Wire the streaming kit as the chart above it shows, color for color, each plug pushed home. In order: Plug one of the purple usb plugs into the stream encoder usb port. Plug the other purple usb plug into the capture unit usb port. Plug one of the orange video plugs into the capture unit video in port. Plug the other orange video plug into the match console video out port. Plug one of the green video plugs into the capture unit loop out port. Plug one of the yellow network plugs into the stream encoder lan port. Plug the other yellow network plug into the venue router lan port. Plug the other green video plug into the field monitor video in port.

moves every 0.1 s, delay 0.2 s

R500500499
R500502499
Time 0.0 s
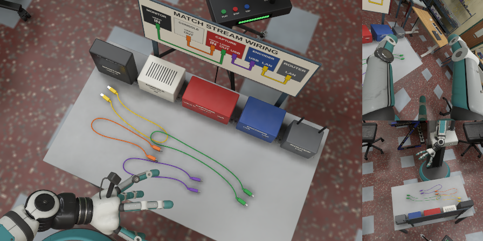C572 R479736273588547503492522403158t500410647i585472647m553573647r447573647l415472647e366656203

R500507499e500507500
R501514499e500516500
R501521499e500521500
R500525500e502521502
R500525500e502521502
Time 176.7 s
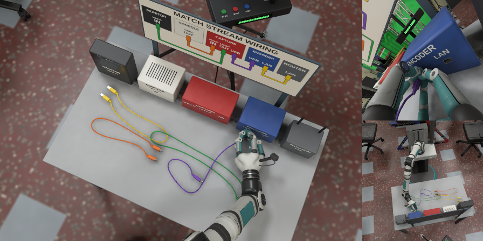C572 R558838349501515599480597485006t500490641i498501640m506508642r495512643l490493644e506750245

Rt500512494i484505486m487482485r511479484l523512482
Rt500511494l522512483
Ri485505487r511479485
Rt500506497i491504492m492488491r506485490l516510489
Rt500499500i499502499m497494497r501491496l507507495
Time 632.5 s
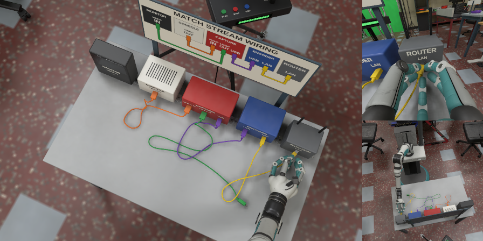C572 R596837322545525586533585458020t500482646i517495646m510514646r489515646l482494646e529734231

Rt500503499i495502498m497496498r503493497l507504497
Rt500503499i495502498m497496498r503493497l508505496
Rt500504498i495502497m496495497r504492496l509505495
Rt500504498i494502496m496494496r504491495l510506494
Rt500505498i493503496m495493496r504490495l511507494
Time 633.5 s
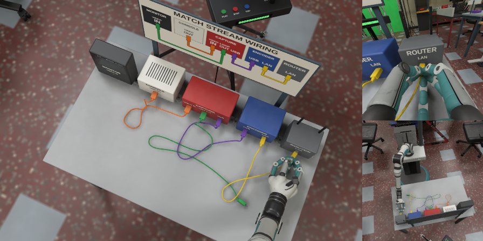C572 R596837322544525586533585458006t500489643i509497643m506508643r495511644l488493645e529734231

R502498499t500495503i507498504m503505503r495503503l496503502
R503497499501499500500m503505504r494503504l496503503
R504497499501498501500r494503504l496504502
R505498498500498501500t500498501r495502502l498503501
R505498499500498500500m501501500
R505498499500498500500r498500500
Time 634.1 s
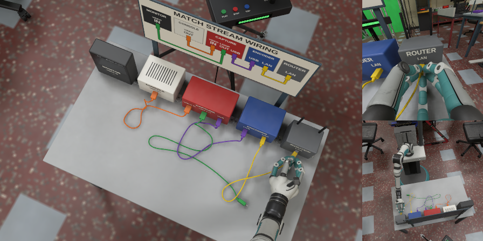C572 R596837322542525587533585459016t500485646i515495646m509512647r490514647l483495647e531734230

Rr499498500l502501500
hold
R501498501r500497499l503501499
Rl504500499
Rr501497499
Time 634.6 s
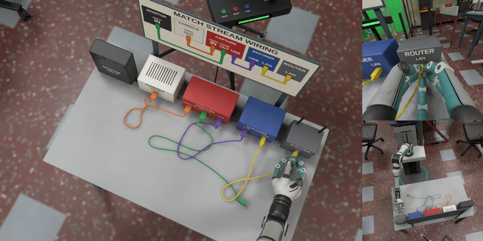C572 R597836321540526588534585460018t500484646i515495646m509513646r489515648l482496648e531734229

Rr501497499l504500499
Rr500497499l504501499
hold
Rr499497498l504501498
R501499500501500501500t500502500i498501500m499498500r500497499l503501499
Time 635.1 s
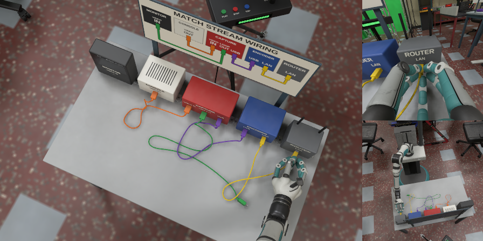C572 R597836321540526588534585460016t500484646i515495646m509513646r491514647l484495647e531734229

R501500500502501503500t500504498i494502497m497495497r504493496l508502496
R501501500504502505500t500510495i486505492m491488492r509486492l516505491
R500501500505502507500t500517490i477508484m486480484r514478483l527509482
R500502500505502507500t500515491i479507485m486482485r513479483l526510482
R500501500505502508500t500517487i475508479m483479479r515475477l530513475
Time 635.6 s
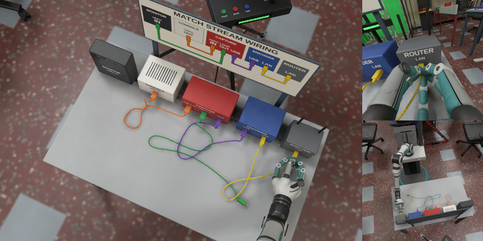C572 R597837322540524589527589464004t500490644i509497644m507508644r496510645l488493646e532736230

R501501500505503508500t500518486i473509477m482477477r516474475l531514473
R501501500505503507500
R501501500504502505500
R502501500502501503500
hold
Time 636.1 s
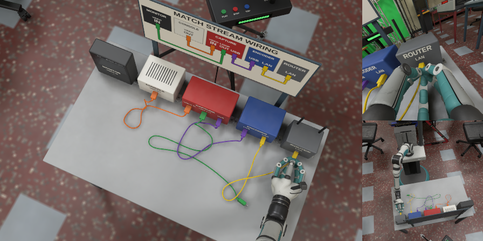C572 R597838322539521589515594471001t500493642i509496643m507506643r497509644l489494645e533737230

hold
R502500501
R503500502
R504500503
R504500504t500517488
R505500505
R505500506
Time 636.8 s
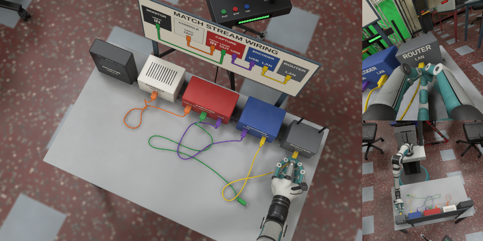C572 R597838322539521590514595472001t500493642i509496643m507506643r497509644l489494645e533738230

R506500507
R506500508
hold
R504501505
Rl531513474
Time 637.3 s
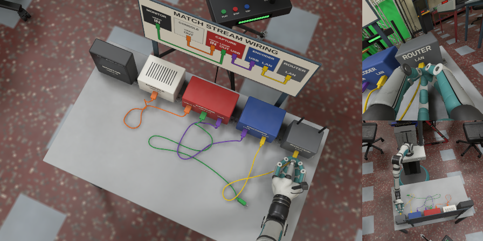C572 R597838323539521590514595472001t500493642i509496644m507506643r498509644l489494645e533739230

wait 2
R504500506
R504500507
R503500505
R501500502
R500500499
R499500497t500515489i474509479m483480480r513476479l528512477
R499499497497500501500t500511492i479507484m486484485r510480484l524510482
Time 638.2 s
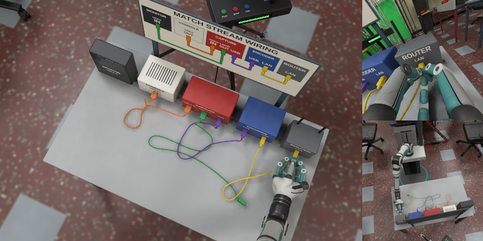C572 R597838323539521590514595472001t500493643i509496644m507506643r498509644l489494645e533738230

R499498497494499501500t500510493i481507486m487486487r509482486l521510484
R500497497493499501500t500505496i487505491m490491491r505487490l515508489
R500497496493498502500t500498501i497502498m497500499r499496498l504504497
R502495494493497502500t500489504i508498503m504508503r492506502l493501501
R503493492491496501500t500492503i506498502m502506502r493504502l495501501
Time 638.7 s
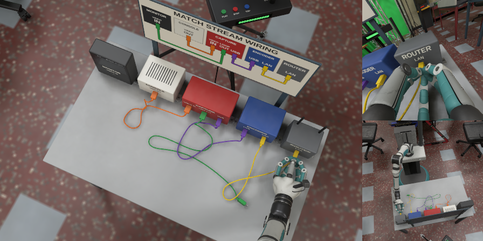C572 R598838322536529589514592464004t500491643i510496644m508508644r497510645l489494645e532735229

R504490491490495501500t500492502i508498502m503507502r491505501l492500501
R506487492490495501500t500498501i503499501m501503501l496500501
R508483491488494502500t500496500i505499500m503504500r496504500l495499500
R508479490487493503500t500493500i506498500m504506500r497505500l495498500
R507473489487494504500t500493500i507498500m504506500l495498500
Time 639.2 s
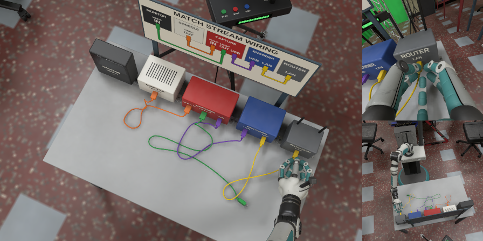C572 R600834319529543585516586451022t500481647i518494647m511515647r487516646l481494647e531727223

R505470489488494504500r498503500
R503476491491496502500l498499500
R500489495m501501500
R499498499499499501500
hold
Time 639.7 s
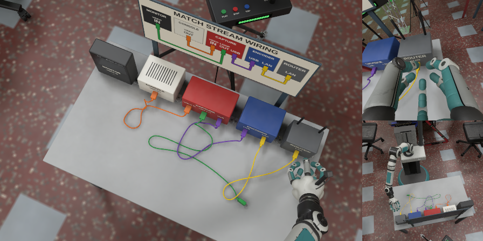C572 R603822314518561577517576437035t500474647i525492647m515521647r485521646l476492647e528720218

hold
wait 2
R499499499
R498499499
hold
hold
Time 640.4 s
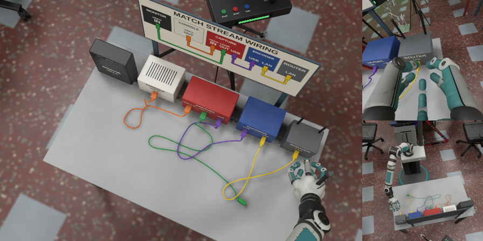C572 R602822314517561577517576437036t500474647i525492647m515521647r485521646l475492647e528720218

hold
B500504500
B500514500
B499528501
B498541501
B498552501
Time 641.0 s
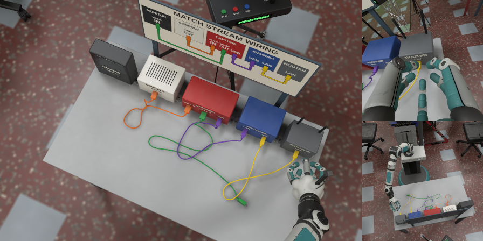C572 R598822316517561577516576437036t500474647i525492647m515521647r485521646l475492647e523720220

B498559501
B498563501
B498563501
B499560501
B499553502
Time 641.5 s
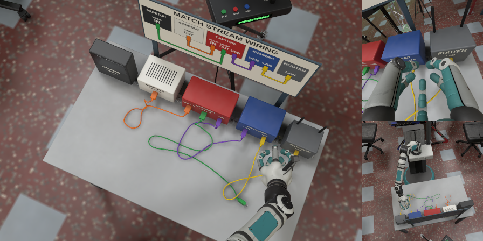C572 R571822328517561577517576437036t500474647i525492647m515521647r485521646l475492647e494720233

B499543501
B499531501
B499518500
hold
hold
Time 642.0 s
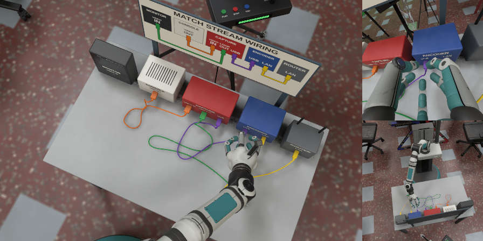C572 R549822338517561577517575437036t500474647i525492647m515521647r485521646l475492647e475720241

hold
hold
hold
hold
hold
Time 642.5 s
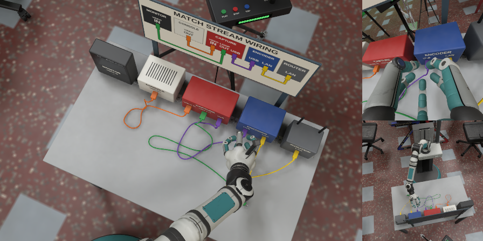C572 R549822338517561577517576437036t500474647i525492647m515521647r485521646l475492647e475720241

hold
R498492494496490491500i499500500
R497485489492480482500
R498484487489474476500
R498489487488471474500
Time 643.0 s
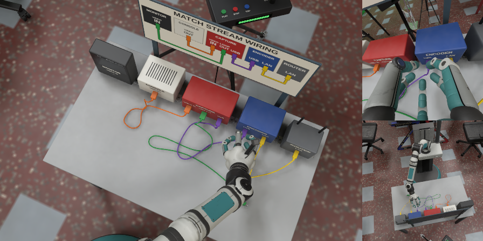C572 R548820337515563577530571436036t500474647i525492647m515521647r485521646l475492647e474718240

R499491488487469474500
R499493488487469474500
R499493488487469475500
R498494488487468476500
R498495488487468476500
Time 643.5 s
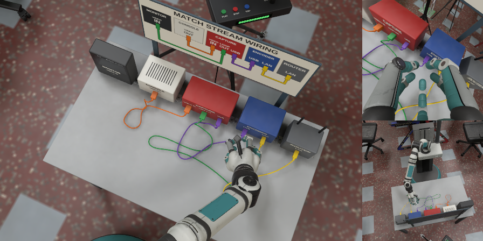C572 R548816330508574567585530457036t500474647i524492647m515521647r485521646l475492647e472715237

R499496489487467477500
R499496488486467478500
R499497488486467479500
R499498488486467480500
R499498488485466481500
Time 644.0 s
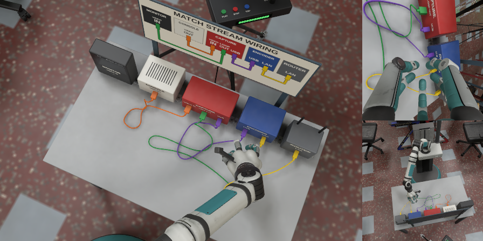C572 R547814324506586551598485514036t500474647i524492647m515521647r485521646l475492647e470713237

R499498489484466482500
R499499489484465483500
R499501488484465484500
R499501488484465485500
R499501489483465487500
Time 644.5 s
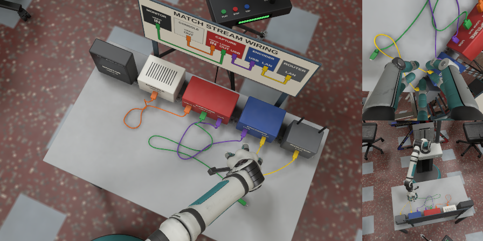C572 R547814317510595530560470574036t500474647i524492647m515521647r485521646l475492647e468713239

R499501489482465488500
R499502488482465489500
R498503488481464490500
R499503488480464492500
R499504489479465493500
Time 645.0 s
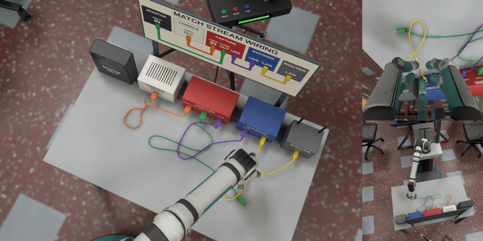C572 R547816311520598509495492600036t500474647i524492647m515521647r485521646l475492647e466713242

R500505489479465494500
R499505488478465496500
R499506488477466497500
R500507488477466498500
R500508488476466500500
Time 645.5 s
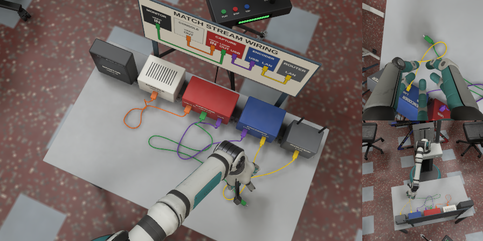C572 R547818304531594488437530571036t500474647i524492647m515521647r485521646l475492647e464715246

R500508488475467501500
R500509489475468502500
R499511489474468503500
R500513488473469504500
R501514488473470505500
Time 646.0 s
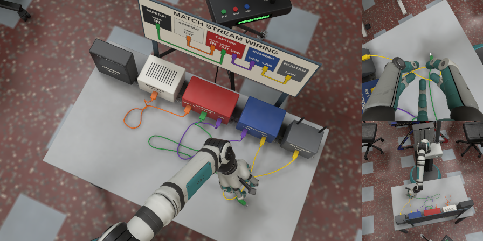C572 R548823298543585470411546504036t500474647i524492647m515521647r485521646l475492647e464718251

R501517488474472506500
R502519489476476506500
R502521491484486504500
R503518494493496502500
R502510496
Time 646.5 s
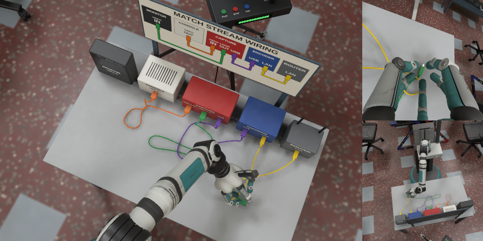C572 R549832292554573457421524443036t500474647i524492647m515521647r485521646l475492647e466725256

hold
hold
R499502494501499500500
R500507491
R502510491
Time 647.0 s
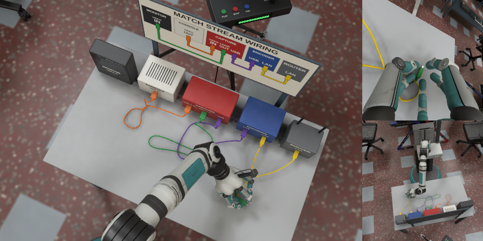C572 R550836291553572455422522442036t500474647i524492647m515521647r485521646l475492647e467726257

R503511495
R502510498
R501509499t500502500i498501500m499499500r501499500l502501500
R500507498t500502499i497501499m498498499r502498499l503501499
R500505498t500505498i493502497m496494497r505494497l508503497
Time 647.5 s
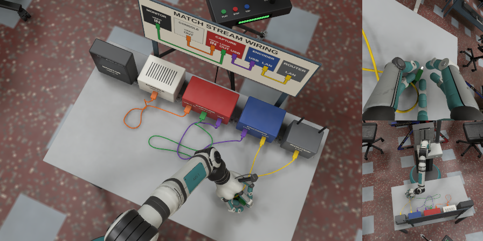C572 R551841288554572456422522441036t500474647i524492647m515521647r485521646l476492647e469728257

R500504499t500502500i498501500m499498500r501498500l502501500
R500504499t500499501i501500501m501501501r499501501l499500501
R499503499t500501499i497501499m499498499r501498499l503502498
Rt500506497i491503496m495493496r504493496l508504496
Ri492502496m495494496r503494497l506504497
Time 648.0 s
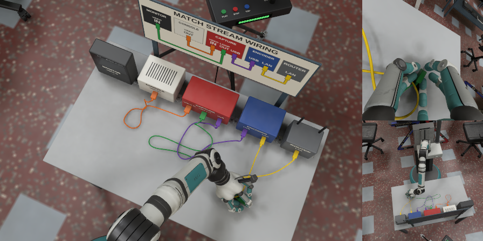C572 R551844288554572456422522441029t500477646i521493646m514519646r488518646l481492646e469730258

Rt500505498i492503496m495494497r504493497l507505497
Rt500503499i491503496m497496498r504493497l506505497
Rl507505497
Rt500502500r503493497
Ri491503495m499498499
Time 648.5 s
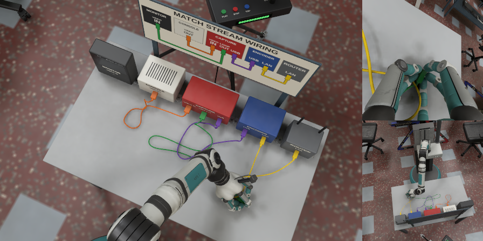C572 R551845288554572456422522441015t500484643i517494645m508511642r492515644l485492644e469730258

Ri492503496m500499500r501494498l505505497
Rm499499500
R500498499i491503496m499498500r502494498l506505497
R500492499t500501500
R500484499i491503495r502493497l507506497
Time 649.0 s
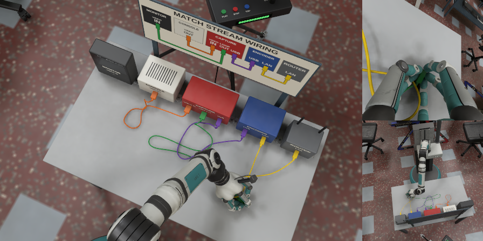C572 R551844288554572456422522441014t500485643i517495645m507511642r492515644l485492644e469730258

R500477499t500502499i490503495m499497499r503492496l507506496
R500475499m498497499l508506496
R500483499t500502499
Ri489504494m498497498
Rt500502499
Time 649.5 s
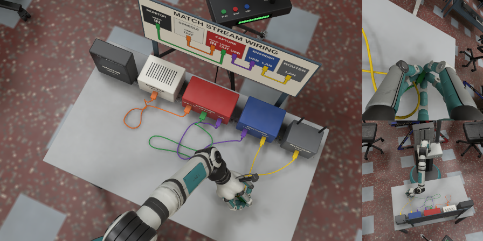C572 R551835288554572456422522441013t500486643i517494646m507510643r492515644l486492645e467724255

Rr503491496l508506495
hold
hold
R499497493505512504500t500504499i487504493m497495497r504490495l510507494
R499496487509524507500t500504498m497494496r505489494
R499496484511529508500t500504498i486504492l511507493
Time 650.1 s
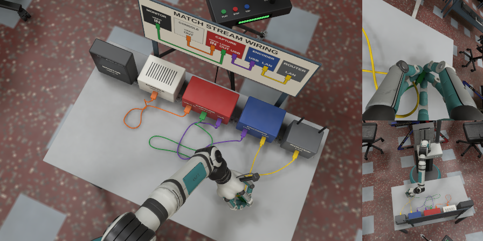C572 R551835287552573456421522442012t500486643i516495646m507510642r493515644l486492645e468725255

R498498484512529508500t500505497m496494496
R497497484512530508500t500505498
R496497483512530507500
R494497484512530504500t500503499i488504494m498496498r503491496l509507495
R492496484512530502500t500502499i490503495m498497499r502492497l508506496
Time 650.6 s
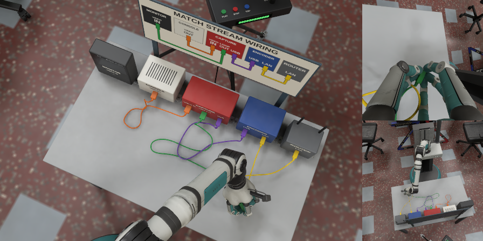C572 R549834280516587454401515495011t500487643i516495646m506510642r494514644l486492644e475726248

R489497484511530501500m499497499l507506496
R488497485510531499500l507506496
R486498486508531498500t500502499r502492496
R485498487507532498500
R483498488505532498500
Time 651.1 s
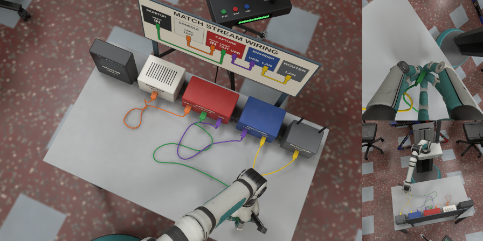C572 R543833272493595471415510551012t500487644i516495646m507510643r493515645l486492645e476719239

R482498490503532499500
R480499492501532500500m498496498l508506495
R480500494499532501500t500503498i488504493m497495497r503490495l509507494
R478500496498532503500t500504497i487504492m496494496r504489494l511507493
R478499498498532504500t500505497i486504492m496493496
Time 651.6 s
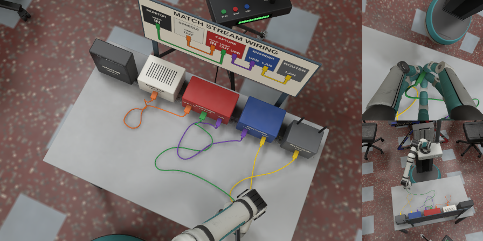C572 R533833268482597484458507591012t500487644i516495646m507510643r493515645l486492645e473713233

R476500500498532506500
R475501503498532507500m496494496
R474501506499531508500i486505492
R474501508500531509500
R474502510501529509500
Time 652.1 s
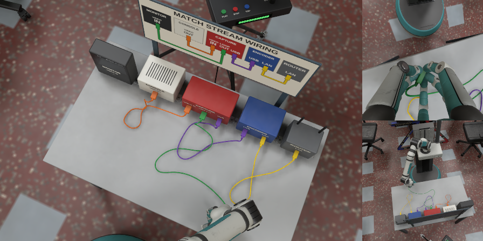C572 R521834268467594495515510598011t500487643i516495646m506510643r494514645l487492645e472711230

R476502510501526508500
R485501506501516505500
R495499501500506502500
hold
hold
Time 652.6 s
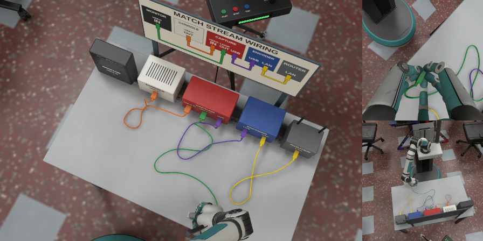C572 R510835273457589512553514584011t500487643i516495646m506510643r493514645l487492645e471710229

hold
B500504500
B500512500
B500522500
B499531500
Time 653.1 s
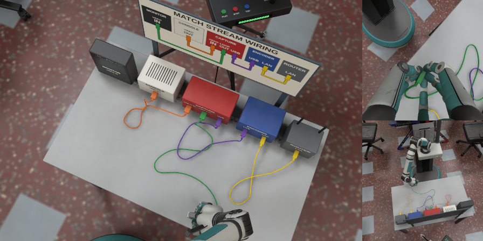C572 R508835274457589512553514584011t500487643i516495646m506510643r493514645l487492645e470710229

B499540500
B499547499
B499553499
B499559500
B499564500
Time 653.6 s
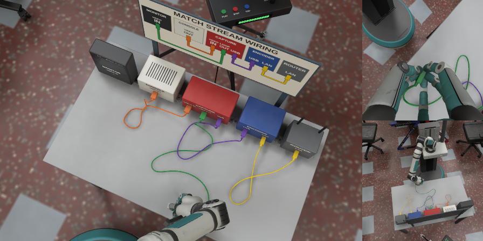C572 R488835283457589512553514584011t500487643i516495646m506510643r493514645l487492645e450710238

B499567499
B499570499
B499571500
B499572500
B499570499
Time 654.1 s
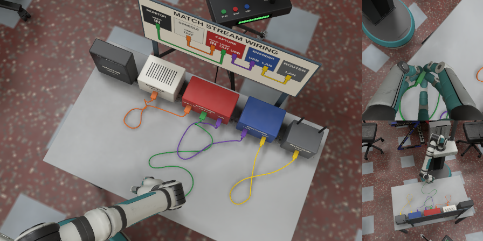C572 R456835297457589512553514584011t500487643i516495646m506510643r493514645l487492645e417710253

B499568499
B499564500
B499560500
Rt500504498i485504491m497493496r504489494l511508493 B499555500
B499548499
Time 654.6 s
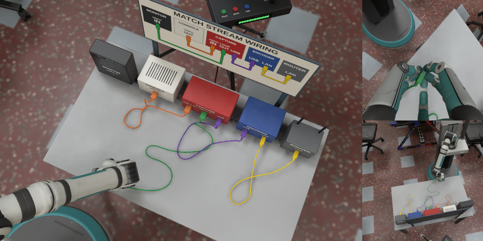C572 R424834312457589512553514584011t500487643i516495646m506510643r493514645l487492645e385710268

B499541499
B500533500
B500524500
B500515500
hold
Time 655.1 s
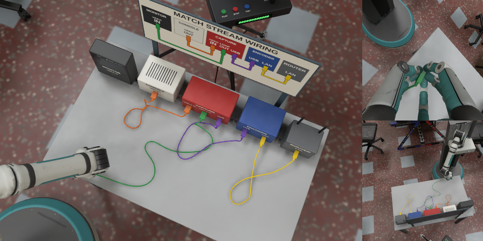C572 R405834321457590512553514583011t500487644i516495646m506510643r494514645l487492645e367710276

hold
hold
R497500505502511502500 B500501500
R493501512503522504500
R492502514503526506500
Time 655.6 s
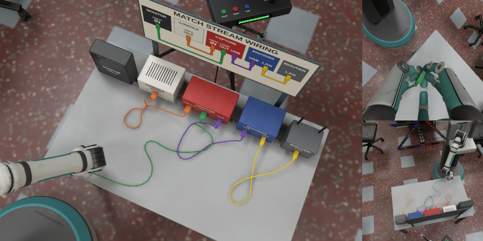C572 R403835323457588518562514578011t500487644i516495646m506510643r494514645l487492645e365710276

R494502514504526506500
R496502515504527505500
R498502517504527505500
R500502519505527504500
R503503521505527503500
